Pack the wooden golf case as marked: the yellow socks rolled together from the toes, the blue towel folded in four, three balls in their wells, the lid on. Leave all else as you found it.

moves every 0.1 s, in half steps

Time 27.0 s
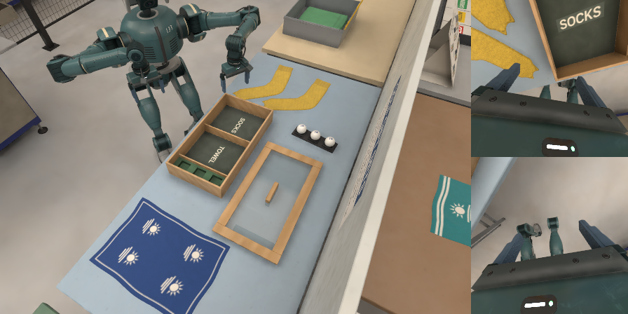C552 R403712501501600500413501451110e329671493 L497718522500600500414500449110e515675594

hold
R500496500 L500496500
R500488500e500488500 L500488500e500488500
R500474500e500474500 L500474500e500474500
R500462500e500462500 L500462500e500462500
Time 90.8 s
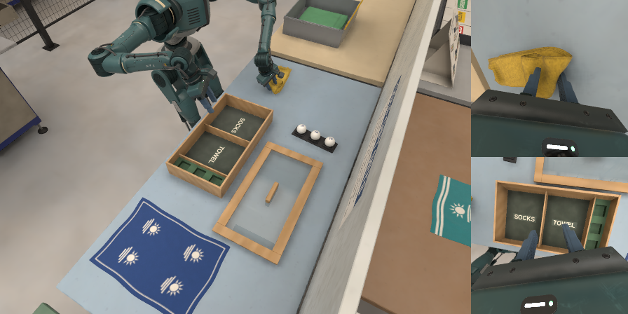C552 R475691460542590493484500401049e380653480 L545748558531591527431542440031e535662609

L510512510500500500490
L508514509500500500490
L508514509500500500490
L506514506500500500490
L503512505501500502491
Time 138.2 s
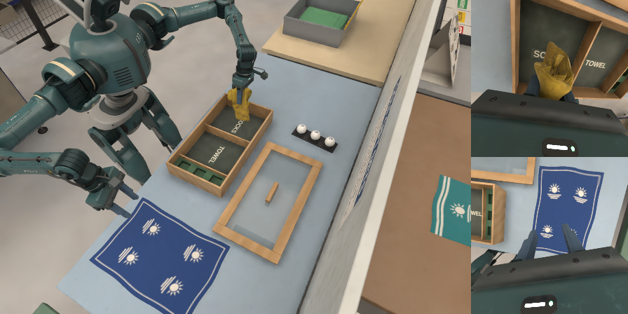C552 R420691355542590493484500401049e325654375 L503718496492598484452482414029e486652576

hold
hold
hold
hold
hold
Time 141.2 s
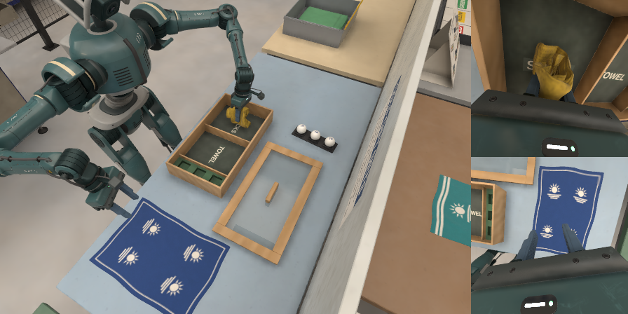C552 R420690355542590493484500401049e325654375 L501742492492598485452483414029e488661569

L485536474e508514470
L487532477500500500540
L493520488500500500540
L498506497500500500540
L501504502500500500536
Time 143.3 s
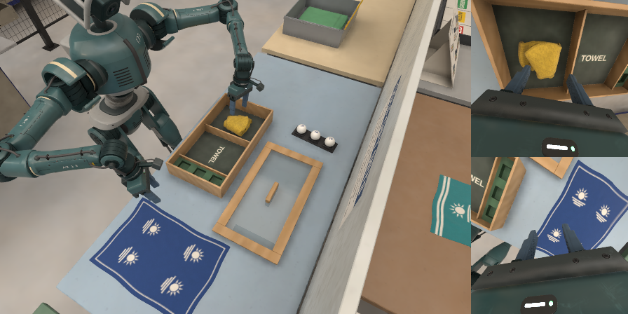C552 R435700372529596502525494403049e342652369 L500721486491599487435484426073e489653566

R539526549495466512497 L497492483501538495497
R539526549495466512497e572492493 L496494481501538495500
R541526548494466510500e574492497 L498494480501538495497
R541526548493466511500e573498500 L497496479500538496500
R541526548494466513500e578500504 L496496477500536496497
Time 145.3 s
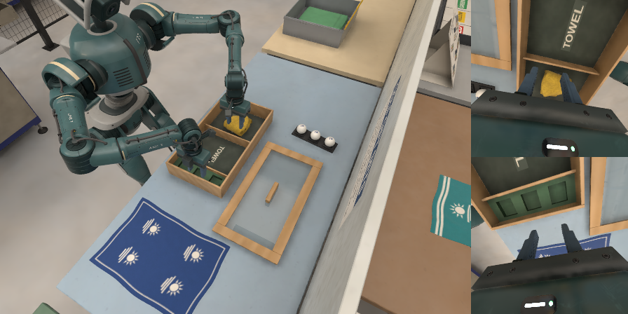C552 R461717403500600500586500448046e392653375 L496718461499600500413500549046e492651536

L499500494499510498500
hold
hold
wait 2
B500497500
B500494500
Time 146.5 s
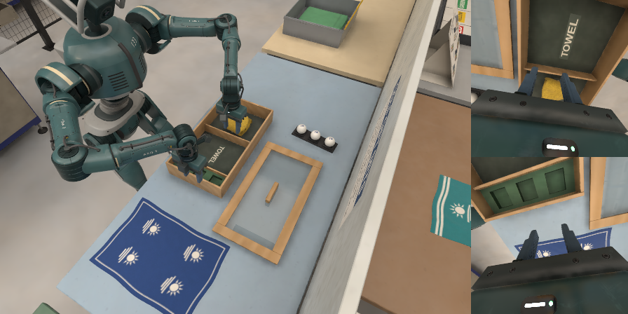C552 R458717396500600500585500448046e389653368 L493718454500600499414500552046e488651528

B500476499
B500473499
B501471500
B501470500
B501468500
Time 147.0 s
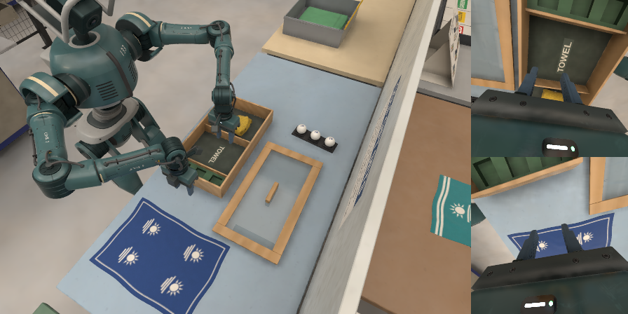C552 R451717383500600500585500448046e382653355 L486718440500600499414500552046e481651515

B501466500
B501464499
B501463499
B501462500
B501461500
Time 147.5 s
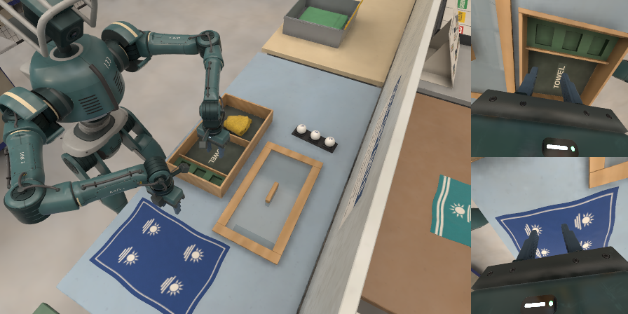C552 R441717365500600500585500448046e372653338 L476718423500600499415500552046e472651498

B501461499
B501461499
B501461500
B501461500
B501462500
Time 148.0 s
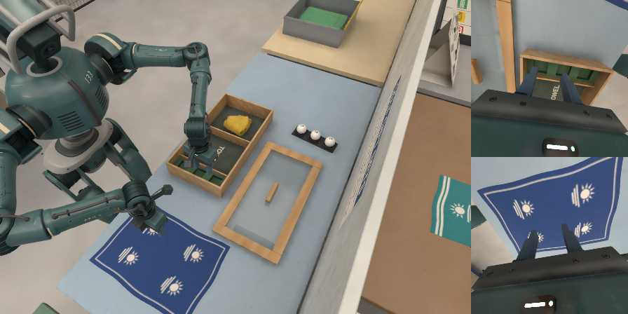C552 R431717346500600500585500448046e362653319 L466718404500600500415500552046e462651478

B501462500
B501463500
B501465499
B501467499
B501469500
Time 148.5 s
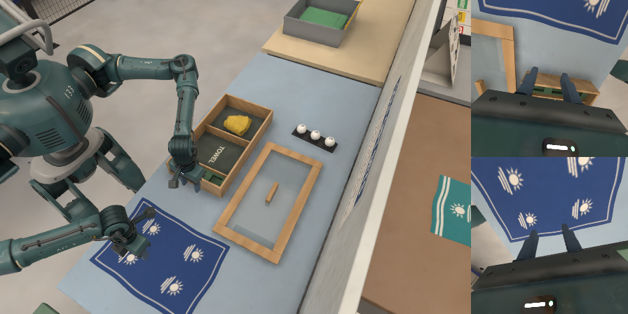C552 R421717329500600500585500448046e352653301 L457718386500600500415500552046e453651461

B501471500
B501473500
B501475499
B501477499
B500480500
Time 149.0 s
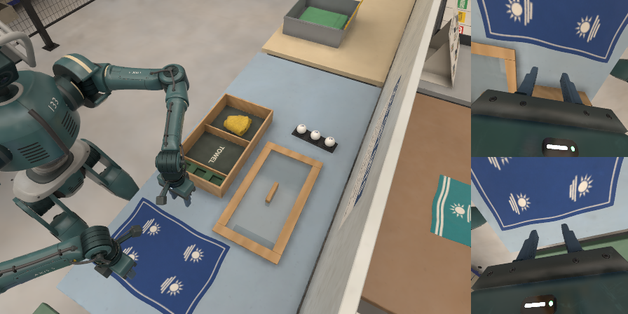C552 R415717316500600500585500447046e345653288 L450718373500600500415500552046e446651448

B500484500
B500487500
B501490500
B501492500
hold
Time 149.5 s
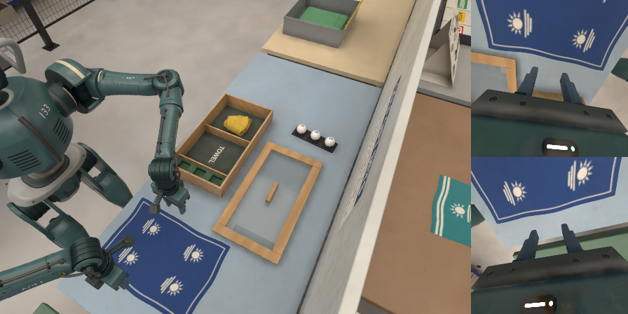C552 R411717310500600500585500447046e342653282 L447718367500600500415500552046e443651442

hold
hold
hold
hold
R501524502 L497524499
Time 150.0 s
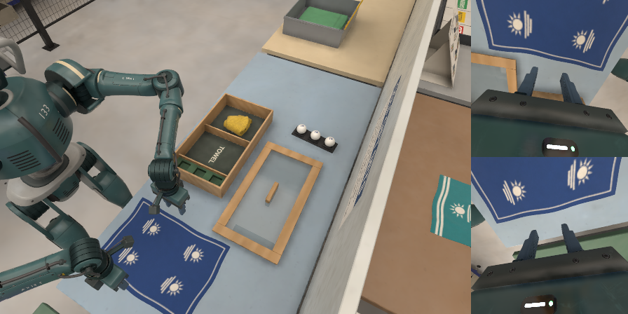C552 R411717310500600500585500447046e342653282 L447718367500600500415500552046e443651442

R503552505 L497552499
R504578507500498500500 L496578500500498500500
R503592510 L496592500
R502594508500498500500 L496592500500498500500e496542489
R502584508500498500500 L495582499e495536482
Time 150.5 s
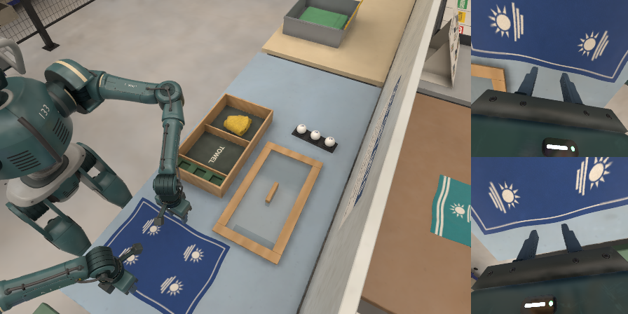C552 R412737311500600500586500448046e345663284 L445738367500600500414500551046e442661439

R502562503 L497562499
R501544502e509518508 L498546501
R501536502e506512506 L500536500
R500532500e506514506 L500532500
R500520500e502510503 L500520500
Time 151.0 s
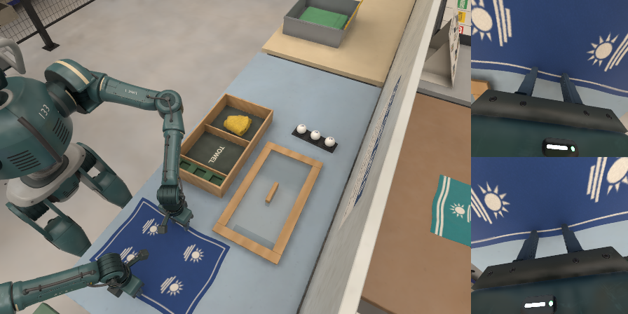C552 R412750312500600500586500449046e347669286 L445751367500600500414500551046e441668437

R500508500e500500500
Re500502500
R498508501501500502490 L498510501501500502490
R498508501501500502490 L498510501501500502490
R497508499501500502490 L498510501500500500490
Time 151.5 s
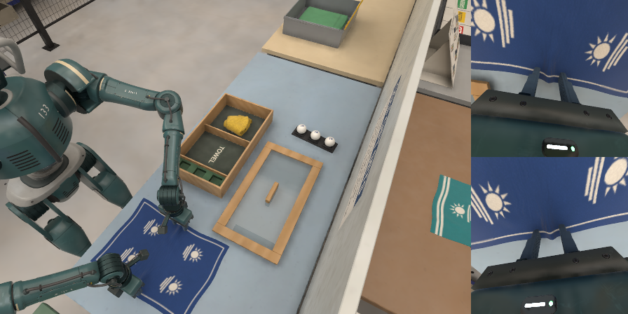C552 R413750312500600500586500449037e348669286 L445751367500600500414500551036e441668437

R497508499501500502490 L498510501500500500490
R497508499501500502490 L501510502500500500490
R499508498501500502490 L501510502501500502490
R499508498499500503490 L501510502501500502490
R497508499498500501491 L499510503500500500491
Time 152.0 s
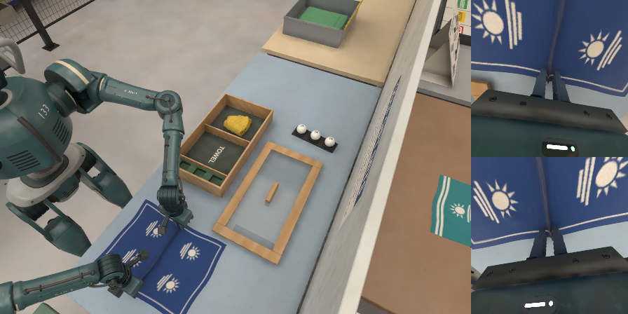C552 R413750312500600500586500449013e348669287 L445751367500600500414500551013e441668437

R497508499500500500493 L499510503500500500493
hold
hold
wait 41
R498498501 L498500501
R498488501 L498490501
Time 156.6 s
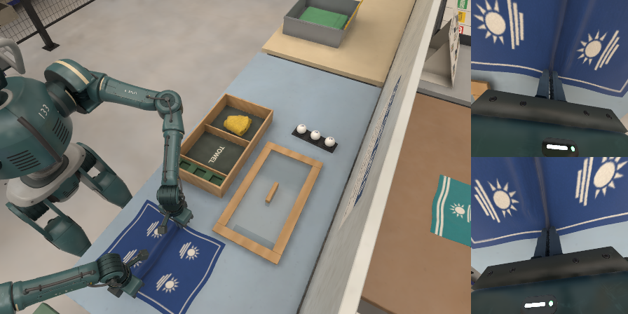C552 R413750312500600500586500449003e347669286 L445751367500600500414500551004e441668437

R501478502501500502495 L499480498500500500495
R499472503 L497472499500500500500
R494464506 L492464502501500502500
R488454507501500502500 L488452507502500503500
R481440511502500503500 L481440511502500503500
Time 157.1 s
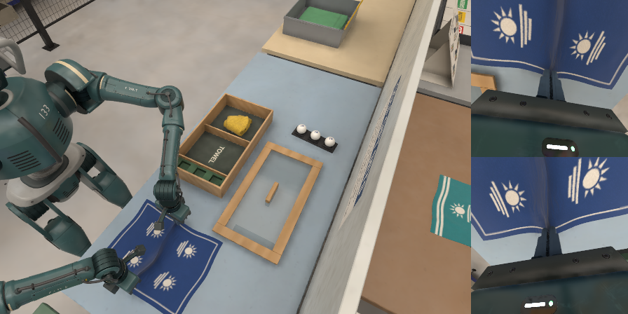C552 R411741313499600501586501449002e346665285 L443742367499600500414499551002e442664439

R474428515503500505500 L472430516503500505500e506460515
R465428520504500507500e484460488 L464428523505500504500
R457434525 L456432527505500504500
R444434532504498507500 L444436534504498507500
R436438537503498510500 L432438539505498509500
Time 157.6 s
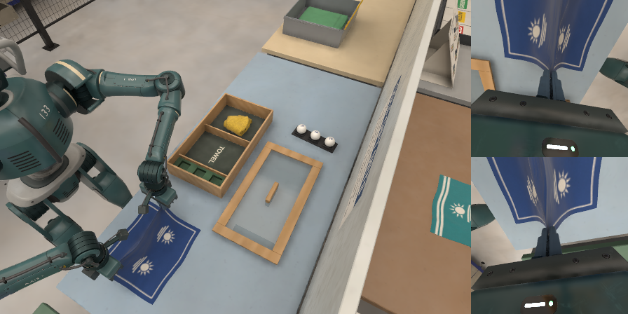C552 R401722319495600503586506450002e339656281 L432723374495600503414494550002e443653446

R433442540502498508500 L428442543505498509500
R430446542504498507500 L426446544504498507500
R425446543504498507500 L423448546504498507500e498470524
R427446542504498507500 L422448545504498507500
R429448541504498507500 L425448545506498506500
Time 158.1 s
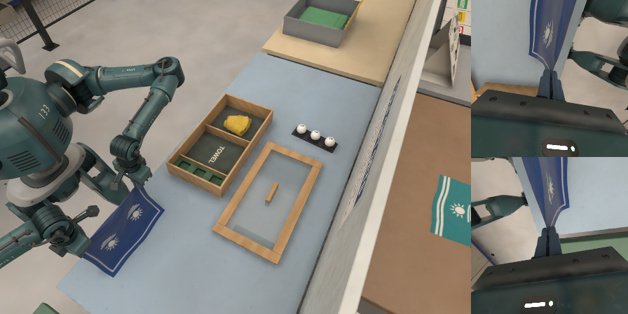C552 R381707331489599506587512452002e331649278 L412708385489599506413487549002e443646453

R432452539505500509500e480474497 L430452542506498506500
R451462530 L448464530504500507500
R468476521502500503500 L465476520
R484490509 L483490510
hold
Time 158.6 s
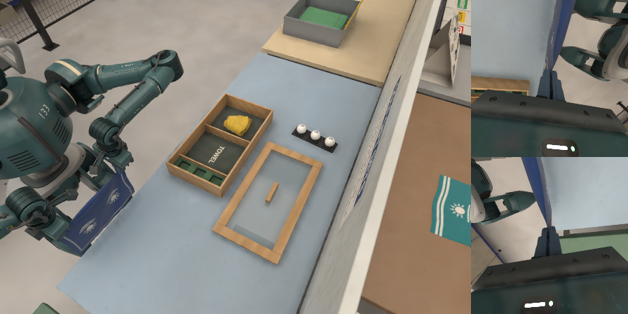C552 R369698338485599508586517452002e328645278 L400699393485599508414483548002e442642455

R500500500
hold
hold
hold
hold
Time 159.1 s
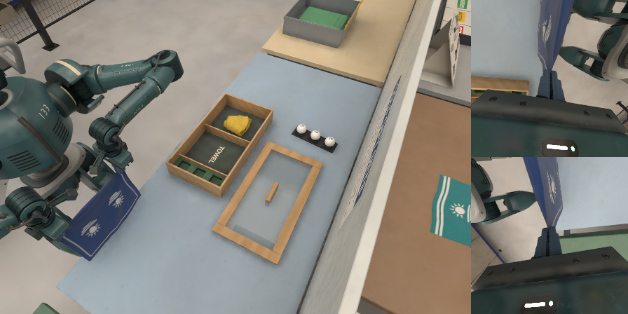C552 R369698338485599508586517452002e327645278 L400699393485599508414483548002e442642455

hold
hold
hold
hold
hold
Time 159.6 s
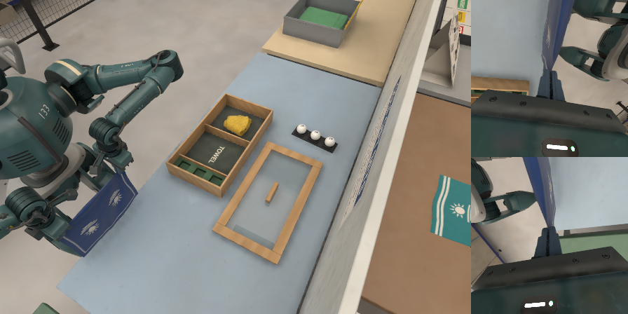C552 R369698338485599508586517452002e328645278 L400699393485599508414483548002e442642455

hold
hold
hold
hold
hold
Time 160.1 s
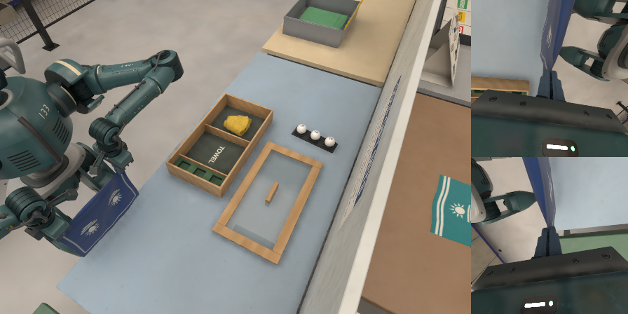C552 R369698338485599508586517452002e328645278 L400699393485599508414483548002e442642455

R502504499 L502502499
R512522493 L512520493
R524540486501498502500 L526542485
R540552477 L540554477501498502500
R553556472501500502500 L552556470502498503500e504524491
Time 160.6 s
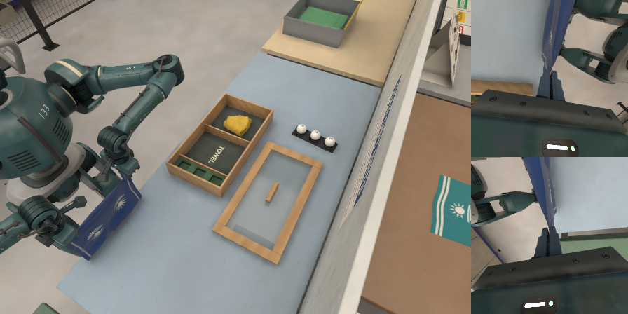C552 R374706335484598508586518453002e330649278 L405707390484598509414482547002e443646454

R562554467502500503500 L561552465502500503500e503522485
R566550462503500505500 L567548460502500503500
R566550462 L565548461
R564554463501500502500e537518516 L564554463501500502500
R563558464501500502500 L563558464499500503500
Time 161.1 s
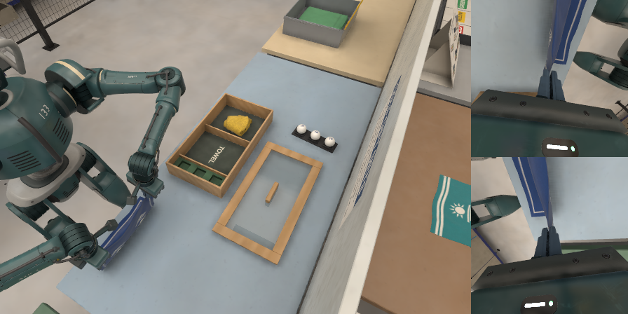C552 R392720325480597511585522453002e339656281 L422721380481598511414478547002e443654447

R562560467501500502500 L564558463499500503500
R562560467501500502500 L564558463501500502500
R561558465501500502500 L560558464501500502500
R561558465501500502500 L560558464
R560556468501500502500 L561556465500500500500e485530446
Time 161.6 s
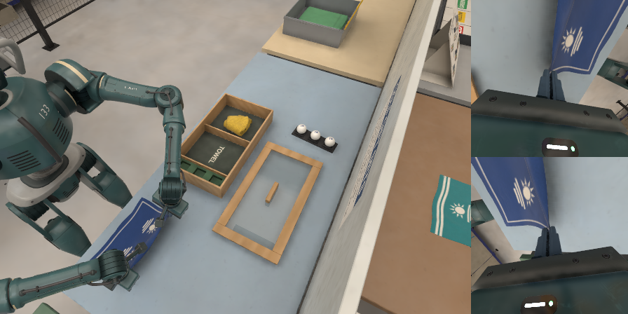C552 R408736315477597512585526453002e351665288 L439737371478597512415475547002e441664436

R551550473501500502500 L552550470501500502500e483526443
R541542479501500502500 L541542475502500503500
R532534484502500503500 L532534479502500503500
R525528488502500503522 L525528483501500502522
R514516492501500502500 L516516491501500502500
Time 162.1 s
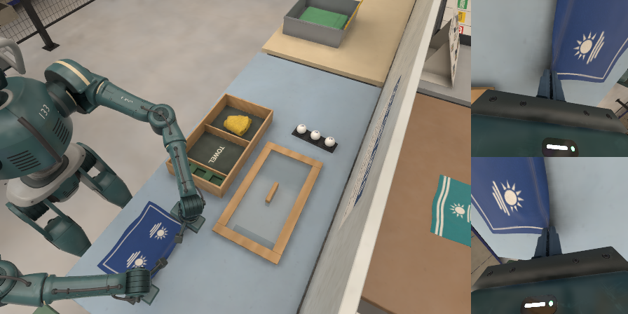C552 R419748310474596514584529454004e362672298 L449749365475596514416471546005e436672423

hold
hold
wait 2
L500500500
hold
hold
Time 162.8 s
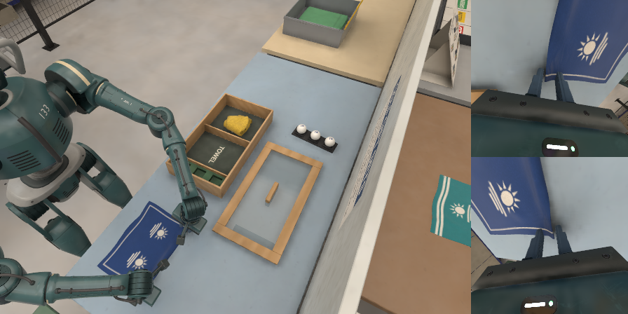C552 R420748309474596514584529454024e363673299 L450749364474596514416471546024e435672422

R503480498496500493500 L502480499495500491500
R508460498491502484500 L502460499491498484500
R508452502489508481500e474460466 L493454499490492483500
R506458506491516484500 L482460501493484483500
R507468508492526491500 L475468505498474488500
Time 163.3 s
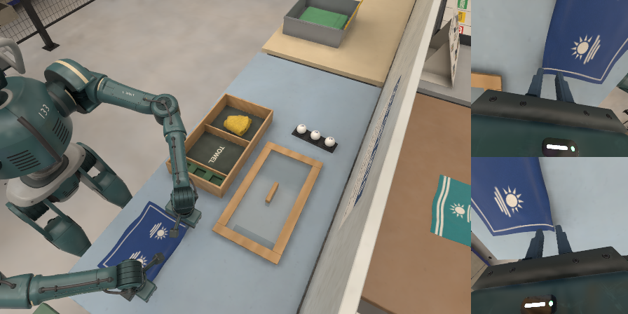C552 R421739310486599508583516447024e357665293 L449740364486599507411485542024e440665431

R507478508494532494500 L469476506498468492500
R505482509494534494500 L465480506499466494500e508478526
R503484510493536495500 L463482507499464494500e506478519
R503482510494536497500 L463482507501464493500e504480516
R506482510495536496500 L463484507500464496500e503486514
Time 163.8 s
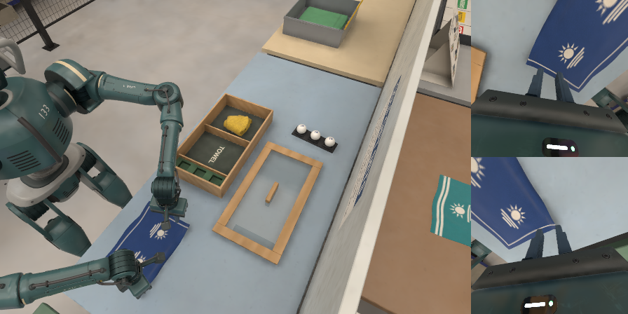C552 R422734312493600505563508423024e355662291 L439735366493600502401493512024e442659437

R507486512495534496500 L463484507500464496500e502486512
R506488515494534497500 L463486507501464493500e502484508
R508488518493536495500e506488503 L461488504501464493500
R508490518494536494503 L462490501499464494500
R511490519495534496500 L460490498497466495500
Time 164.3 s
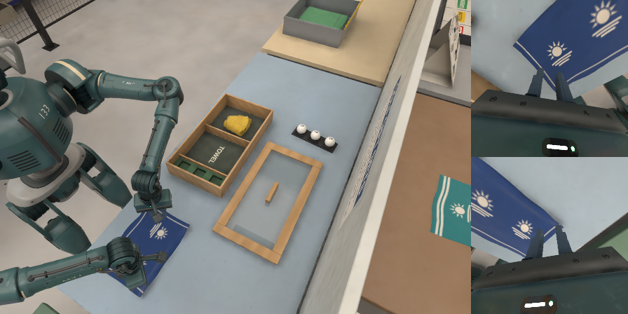C552 R425730316499600501534501406024e356659291 L429731367499600500402499478024e442655438

R510496522497534499507 L455494498497466495505
R514496524500536500500 L453494494495464496500
R512498525500536500511 L454498492495464496505
R513500527500534500500 L454502487495464496500
R515502531500534500505 L453502486495466496504
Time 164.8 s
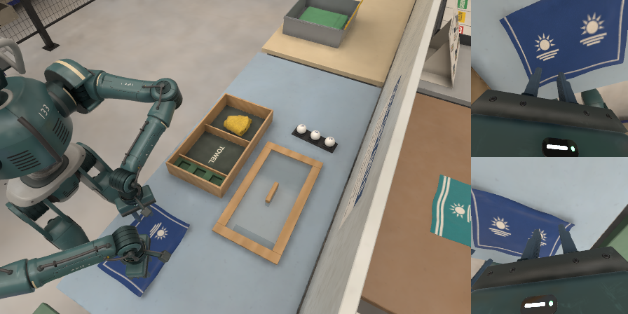C552 R428729323500600500502500400035e360659295 L417730365505600496415502448032e441655434

R516502532500536500500e524498521 L453504486494466497500
R516504532500534500504 L453504486493464495503
R516504532499534498500 L451504487494464494500
R516504532499534498504 L453504486495466496500e485504458
R516504532500534500500 L454504485494466497500e483506459
